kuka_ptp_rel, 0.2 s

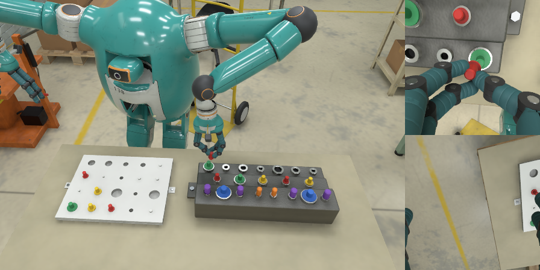R joints 95 94 -61 127 113 -95 -32, 340 -285 277, 0 0 -100, 0 100 0, 126, tips 0 -75 146, 12 74 147, -12 74 147. L joints 120 97 -123 141 -97 67 -16, 303 328 124, 5 10 -99, 17 -98 -9, 0, tips 0 9 144, 12 -11 147, -12 0 143. Torso joints 470. Base. Camera 960 456 830, -71 -17 -69, -23 97 0

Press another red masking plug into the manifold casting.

R: PTP_REL {A1 -0.16, A2 -0.11, A3 -0.12, A4 -0.08, A5 -0.11, A6 0.07, A7 -0.06}
L: PTP_REL {A1 -2.57, A2 8.58, A3 1.05, A4 0.27, A5 -1.37, A6 2.04, A7 -7.67}
